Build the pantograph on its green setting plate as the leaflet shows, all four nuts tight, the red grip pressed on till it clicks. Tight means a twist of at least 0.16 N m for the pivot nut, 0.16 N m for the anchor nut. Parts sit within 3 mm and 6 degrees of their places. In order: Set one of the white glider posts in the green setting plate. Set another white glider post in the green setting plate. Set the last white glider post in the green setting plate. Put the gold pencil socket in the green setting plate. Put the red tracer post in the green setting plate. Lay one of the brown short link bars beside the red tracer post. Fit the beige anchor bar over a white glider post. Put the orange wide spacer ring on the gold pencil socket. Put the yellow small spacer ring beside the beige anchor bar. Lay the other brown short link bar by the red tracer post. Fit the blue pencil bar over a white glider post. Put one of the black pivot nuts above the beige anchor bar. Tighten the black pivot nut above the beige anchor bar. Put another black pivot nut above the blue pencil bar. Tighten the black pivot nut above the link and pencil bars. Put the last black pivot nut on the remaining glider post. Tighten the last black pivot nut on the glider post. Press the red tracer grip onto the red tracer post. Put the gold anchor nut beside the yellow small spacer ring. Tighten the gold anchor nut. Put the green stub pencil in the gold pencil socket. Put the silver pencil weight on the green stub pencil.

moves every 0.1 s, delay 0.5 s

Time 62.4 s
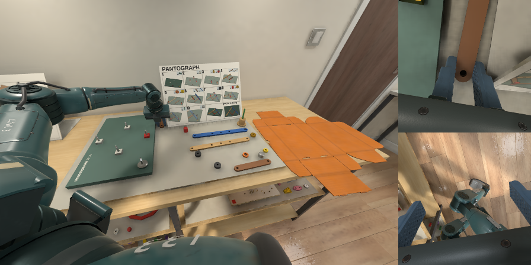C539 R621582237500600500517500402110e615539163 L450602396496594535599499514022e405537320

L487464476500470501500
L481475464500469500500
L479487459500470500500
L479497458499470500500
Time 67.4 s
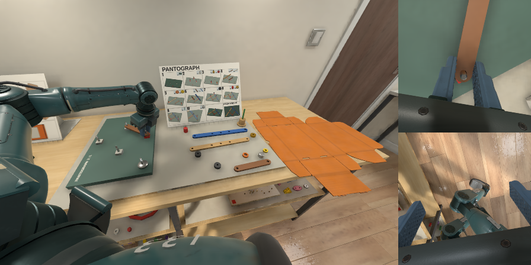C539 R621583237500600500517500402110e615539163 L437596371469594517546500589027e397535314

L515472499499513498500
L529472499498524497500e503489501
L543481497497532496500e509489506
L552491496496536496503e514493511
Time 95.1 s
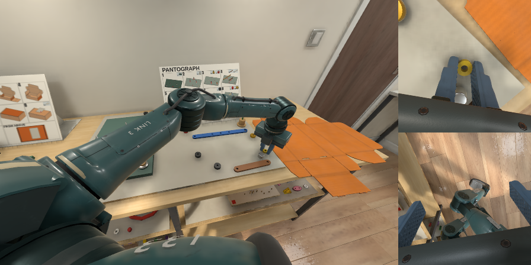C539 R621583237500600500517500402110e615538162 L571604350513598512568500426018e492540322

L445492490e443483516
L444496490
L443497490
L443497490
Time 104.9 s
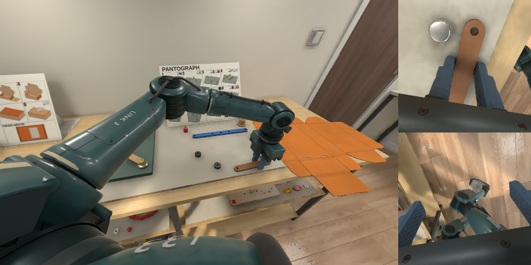C539 R621583237500600500517500402110e615538163 L556603332501600500524500403022e482535328

L489478503500497500500
L473476507500495500500
L459481510500493500500
L451488511500492501500
L449494511499492501500e451492509
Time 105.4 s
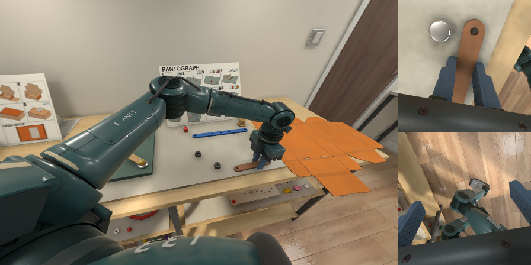C539 R621583237500600500517500402110e615538163 L556602332501600500525500403022e481533327

L448497512499493501500e450491505
L447498513500493500500
L448497512500493500500
L448497512500493501500
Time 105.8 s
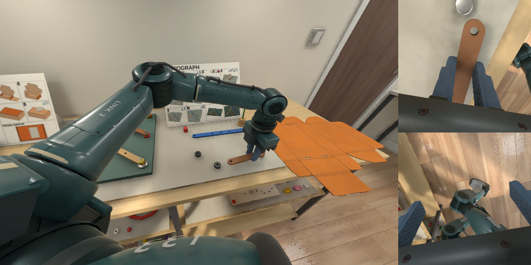C539 R621582237500600500517500402110e615538163 L544593335501600501533501406022e466526332

L448497512500492501500
L448497512500492501500e454501490
L448497512499493501500e455501487
L448497512499493500500e456502484
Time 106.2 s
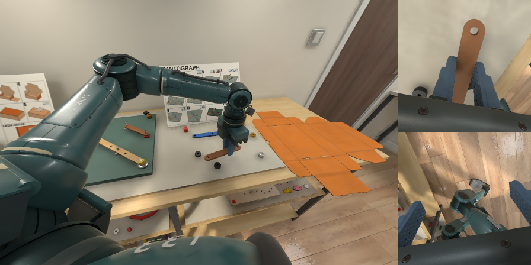C539 R621583237500600500517500402110e615538163 L522591340502600501543500410022e444524333

L449497513500493500500
L448497512500493501500
L448497512500493501500
L448497512500492500500
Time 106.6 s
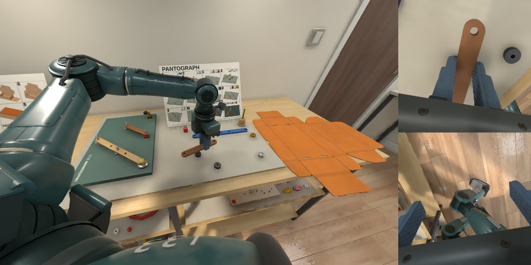C539 R621582237500600500517500402110e615538163 L500590345501600501552501415022e424525329

L448497512500492500500
L449497513500493501500e471507476
L449497513500493501500
L450497512500493501500
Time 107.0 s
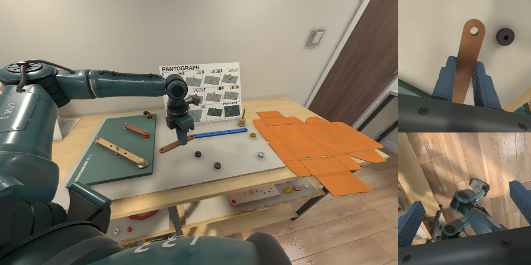C539 R621582237500600500517500402110e615538163 L478589350501600501561500421022e406528320

L451498511500493500500
L457498510500493501500
L466498508500492501500
L478498505500494501500
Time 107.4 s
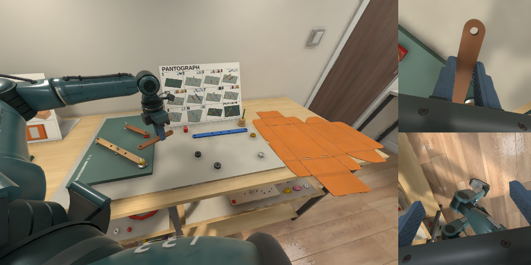C539 R621583237500600500517500402110e615538163 L456588355501600501569500428022e393532310

L490499502
L498500501
hold
hold
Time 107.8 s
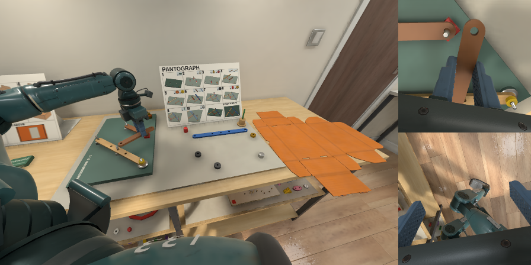C539 R621583237500600500517500402110e615538163 L437587360500600500576500435022e387536302

L500504499
L500508499
L500508499
L500506500
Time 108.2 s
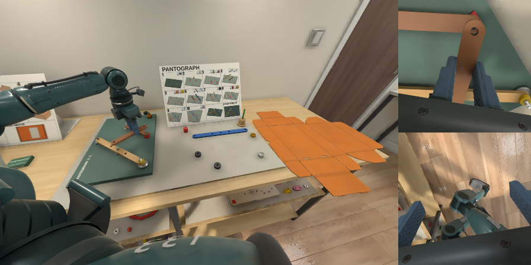C539 R621583237500600500517500402110e615538163 L432587361500600501579500438022e386537301

L500506500
L500506500
L500506500
L500505500
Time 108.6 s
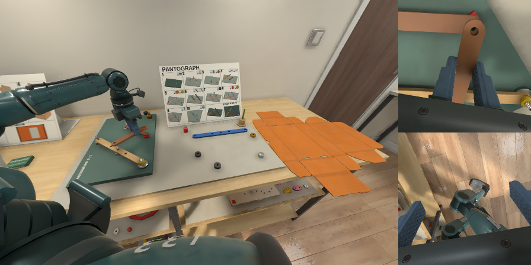C539 R621583237500600500517500402110e615538163 L432589360500600500579500438022e386537301

L500504501501499500500
L500503502
L500502500
L501502498
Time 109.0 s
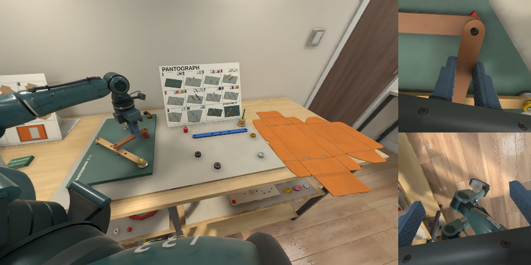C539 R621583237500600500517500402110e615538163 L432591360500600500579500438022e386537301

L499502498
L498501501500501499500
L500500502
L502500501
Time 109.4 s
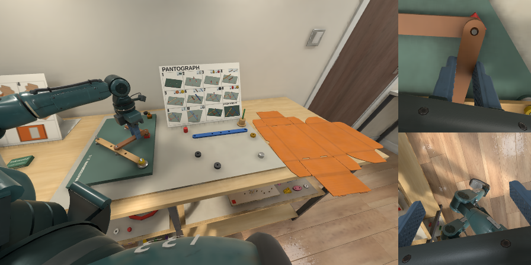C539 R621583237500600500517500402110e615538163 L432593361500600501579501439022e386538301

L501501499
L499501498500499500500
L499502499
L500502501500500500500
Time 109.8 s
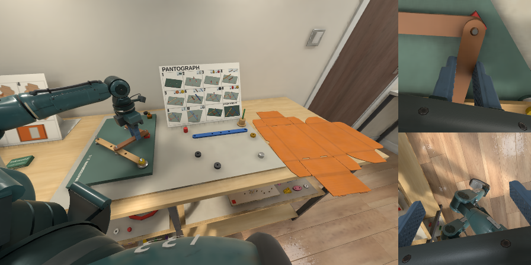C539 R621583237500600500517500402110e615538163 L432593360500600501579500438022e386538301

L501503501
L500504500
hold
hold
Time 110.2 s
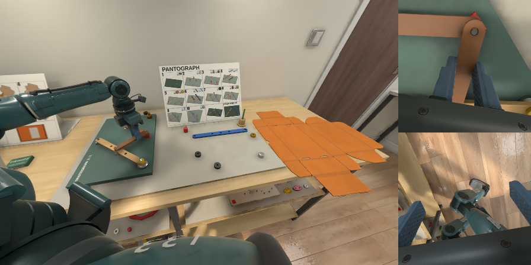C539 R621583237500600500517500402110e615538163 L432594360500600501579500439022e385538301

L500501500500500500515
L500501500500500500509
hold
hold
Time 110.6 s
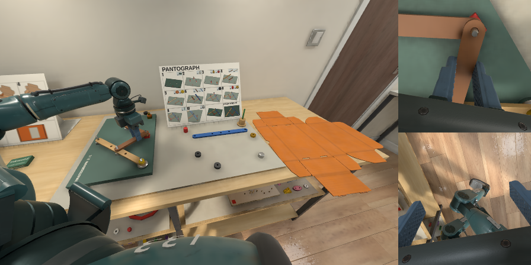C539 R621583237500600500517500402110e615538163 L432595360500600501579500439022e386538301

L500498500
L500488500
L503479501500501500500
L520479504500505500500
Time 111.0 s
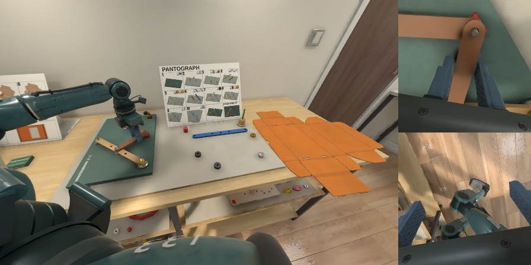C539 R621583237500600500517500402110e615538163 L432595360500600501579500439031e386538301

L538486508500509500500e520484524
L550495510500510500500e529480531
L553501511500510500500e533484532
L553504510500511500500e535490531
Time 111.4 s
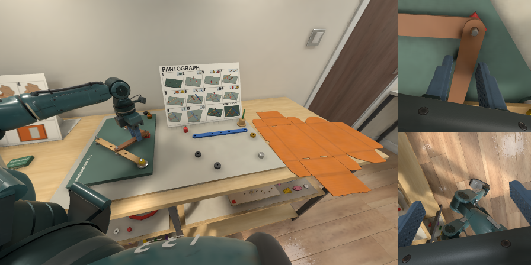C539 R621583237500600500517500402110e615538163 L433592360501600501579500439031e386538301

L554505510500511500500e539490530
L554505511501511500500
L554505511500511500500
L554505510500511499500
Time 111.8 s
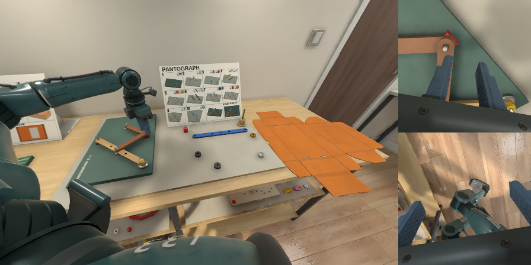C539 R620582237500600500518500402110e615538163 L449587364500600501571501430031e396530313

L553505510500510499500
L553505511501511499500
L554505511501511500500e551501514
L554505511501511500500e554502511
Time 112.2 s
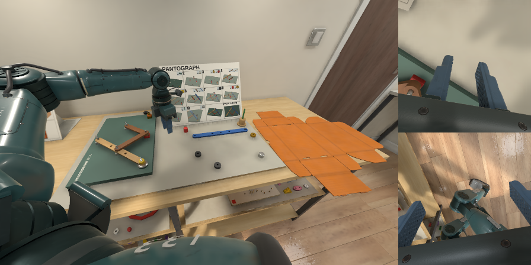C539 R620582237500600500518500402110e615538163 L471589368500600501559501419031e414527325

L553505510500511500500e555504507
L551506510500511499500
L548504510501510499500
L540504508501510500500
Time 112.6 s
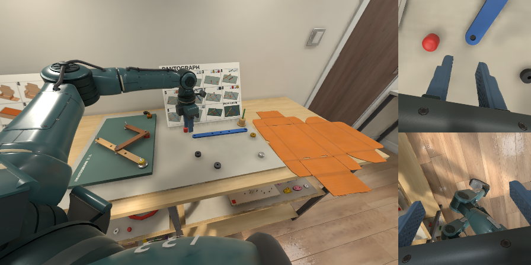C539 R621582237500600500517500402110e615538163 L494591373501600501545500411031e434528332

L530503506501510500500
L516502504
L505500502500502500500
hold
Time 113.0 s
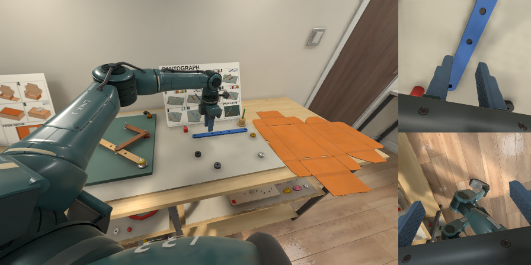C539 R621582237500600500517500402110e615538163 L516593377501600500531500405031e457531334

hold
L500508500
L500516501
L500520501
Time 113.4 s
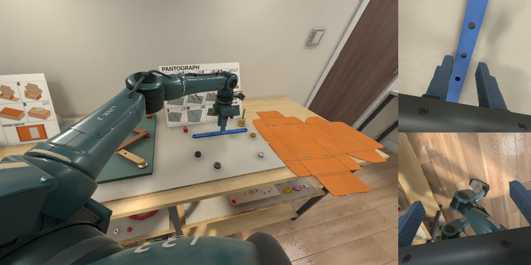C539 R620582237500600500517500402110e615538163 L527594379501600501520501402031e467534332

L500516501
L500511500
L499508500
hold
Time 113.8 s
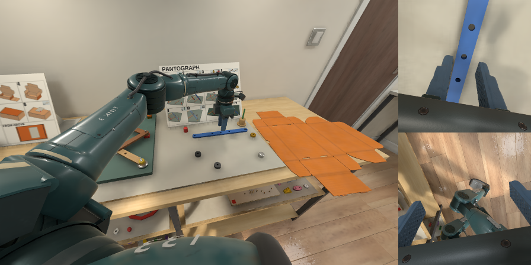C539 R621582237500600500517500402110e615538163 L527596379501600500520500402031e468536333

hold
L500500500500500500481
hold
hold
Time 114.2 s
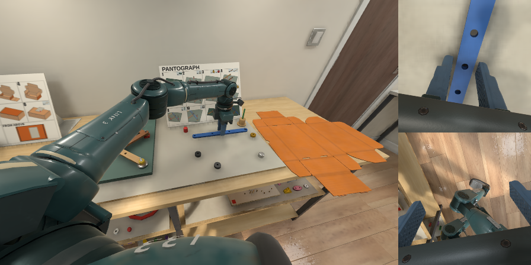C539 R621582237500600500517500402110e615538163 L527602379500600500520500402031e468539333

hold
L500498500
L500488500500499500500e498491499
L498476499501498500500e494483500
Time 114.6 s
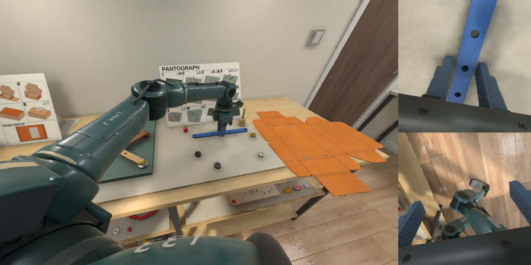C539 R621582237500600500517500402110e615538163 L526603379500600500520500402023e468539333

L491464498500495500500e485478500
L480459496500493500500e474476502
L466464493500492499500e457475502
L454477490499492500500
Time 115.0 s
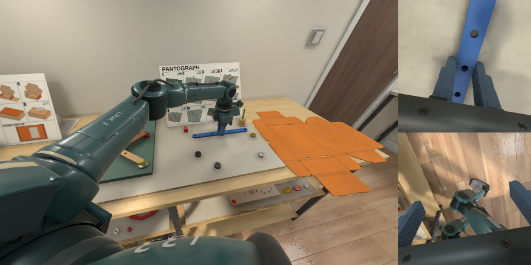C539 R621582237500600500517500402110e615538163 L526602379500600500520500402022e468538333

L447489489499492500500
L445497489499492500500
L443500489499492500500
L443501489499492500500e447499487
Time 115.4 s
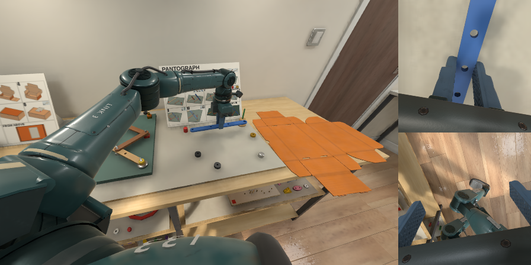C539 R620583237500600500517500402110e615538163 L521587378501600502527501404022e457528333

L444500489500492501500e449499483
L444500488500492501500e451501480
L444501488499492500500
L444501489499492500500
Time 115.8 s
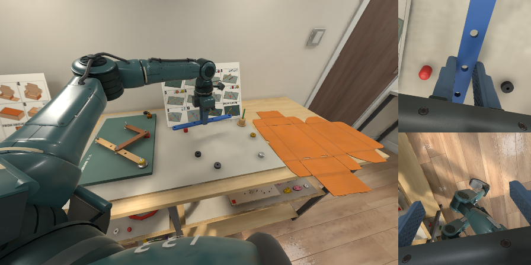C539 R621582237500600500517500402110e615538163 L499583373501600501539501408022e432525331

L444500489499492501500
L444500489500492501500
L444500489500492500500
L444500490500492500500
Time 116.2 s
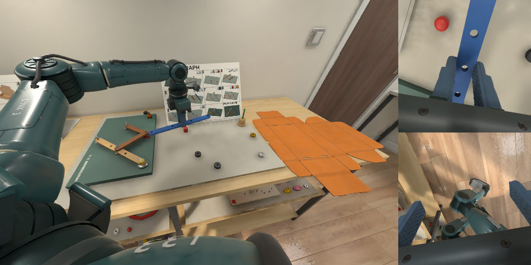C539 R621582237500600500517500402110e615538163 L475583369501600502549501413022e411526323

L445500496499492500500
L445500505499492501500
L449500519500492501500
L455500531500492501500
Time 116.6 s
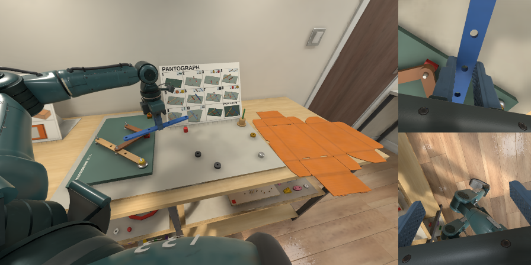C539 R621582237500600500517500402110e615538163 L452584364501600502559501419022e394532310

L463501539500492500500e511490513
L471503541500492500500e516490519
L478505536501492501500e517492519
L485509527501493501500
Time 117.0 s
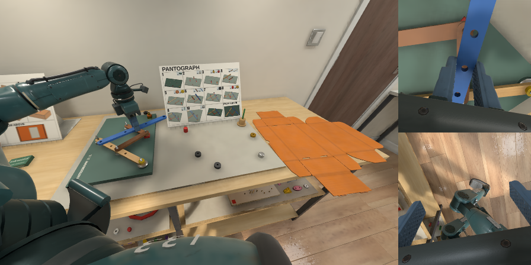C539 R621582237500600500517500402110e615538163 L428584364501600501568500427022e386536301

L492506516
hold
hold
hold
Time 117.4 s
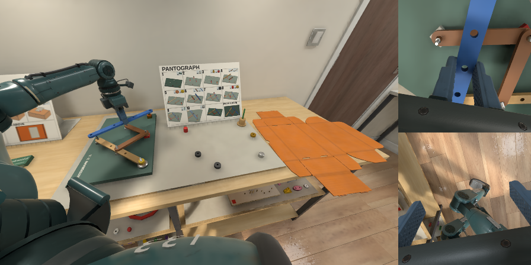C539 R621582237500600500517500402110e615538163 L414584379502600500576499435022e391533308

L500504500
L500508500
L500509500
L501506500500499500500
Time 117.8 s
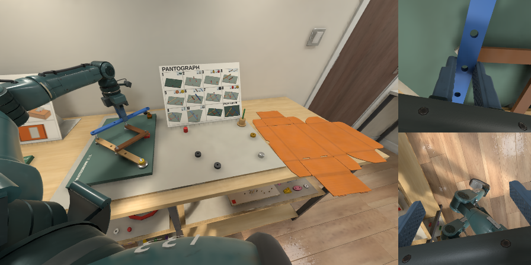C539 R621583237500600500517500402110e615538163 L411587384501600501579500439022e394533310

L500505500
L500506500
L500505501
L500504502
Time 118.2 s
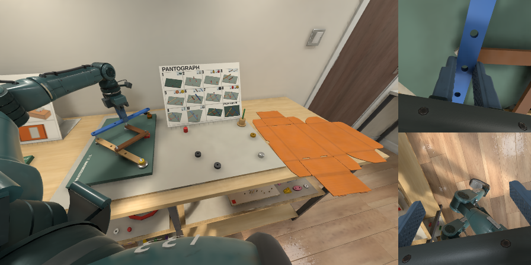C539 R621583237500600500517500402110e615538163 L411589384501600501579500439022e393534310

L501502500
L501502497
L499501498
L498501501500501500500
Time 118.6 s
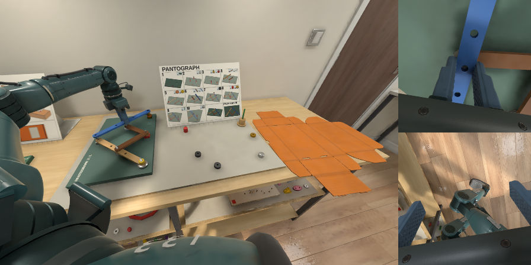C539 R621583237500600500517500402110e615538163 L411591384501600501580500440022e394534310

L500501502
L503500501
L501501499500499500500
L499502498
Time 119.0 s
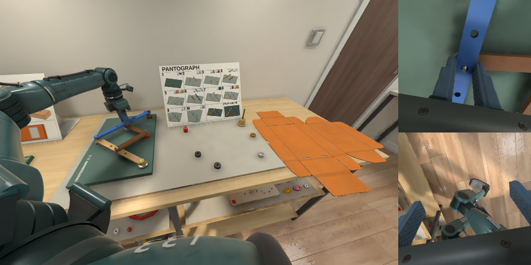C539 R621583237500600500517500402110e615538163 L411592384501600502580500440022e393535310

L498502500500499500500
L500502502
L501501501500500500500
L501501498500501500500
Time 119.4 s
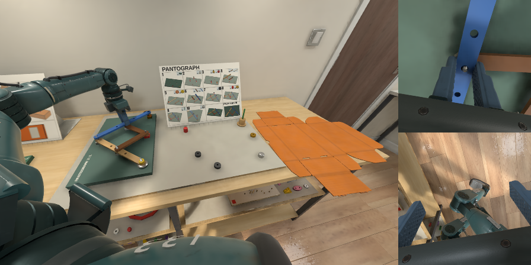C539 R621583237500600500517500402110e615538163 L411592384501600502579500439022e394535310

L500501499
L498500501
L500500502
L502501501500499500500
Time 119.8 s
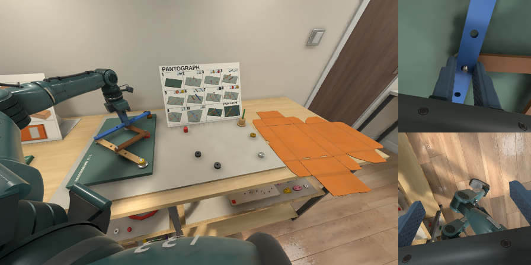C539 R621583237500600500517500402110e615538163 L411593384501600501580500440022e394535311

L502502500
L500502499500500500500
L499503499
L499504500
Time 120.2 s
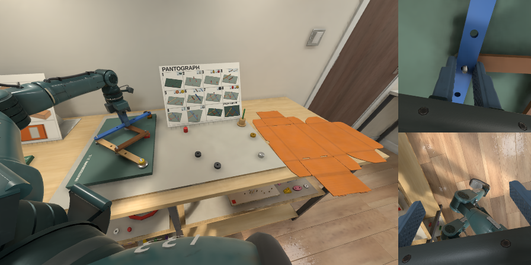C539 R621583237500600500517500402110e615538163 L410593384501600501579500439022e393535310

hold
hold
L500501500
hold
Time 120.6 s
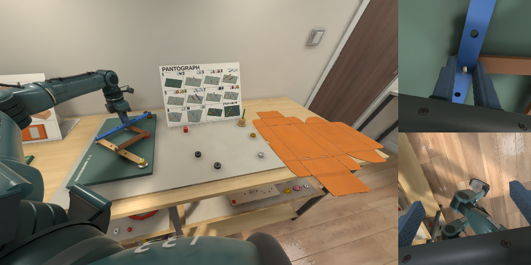C539 R621583237500600500517500402110e615538163 L411594384501600501580500439022e393535310

L500501500501500500514
L500501500501500500509
hold
L500501500500500499500
L500499500
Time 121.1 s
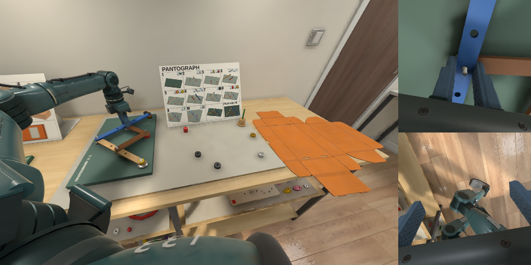C539 R621583237500600500517500402110e615538163 L411595384500600501580500439022e394535311

L500489500
L502476499500499500500
L511465495500496500500
L522463489500492500503
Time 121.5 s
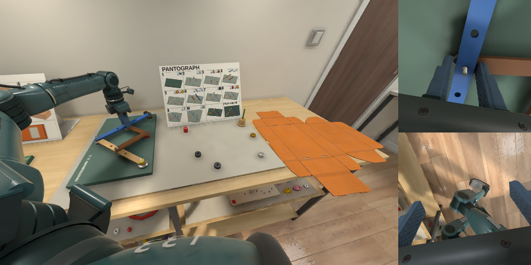C539 R621583237500600500517500402110e615538163 L411595384501600501580500439031e393535310

L535473482500490500500e498492497
L544486477500490500500e498494497
L549495475500491500500e500495499
L550499474499490500500
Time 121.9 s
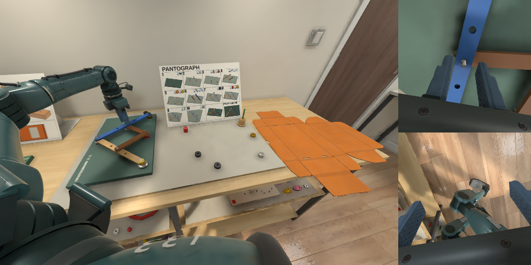C539 R621582237500600500517500402110e615538163 L412586383501600501581500441031e393534310

L551500474499490500500
L551500474499490500500
L550500474500490499500
L550501475500490499500e515490512
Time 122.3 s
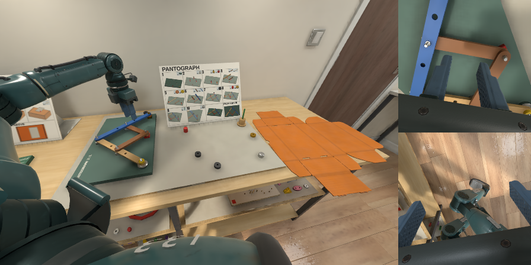C539 R621583237500600500517500402110e615538163 L429579375501600502588500453034e392531308

L550501474499490499500
L550500474499490500500
L550500474500490500500
L550500475500491499500e529487517
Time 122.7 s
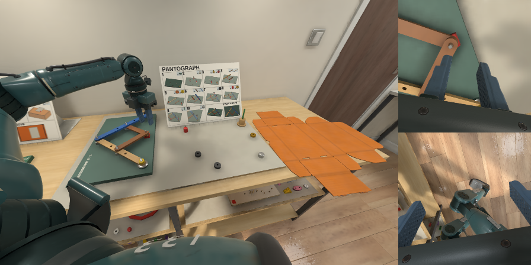C539 R621583237500600500517500402110e615538163 L450578364500600502594501467034e396530312

L550500474500490499500e531486516
L550500474499490499500e535487516
L550500474499490500500e539488516
L549500475500490500500e542488514
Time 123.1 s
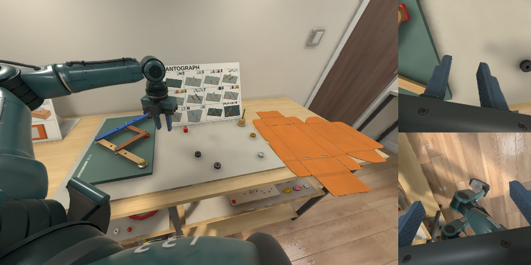C539 R621582237500600500517500402110e615538163 L471578353500600502598501481034e405525318

L549503475500490499500e544490512
L548508475500490499500
L542519479500490499500
L533529484500490500500
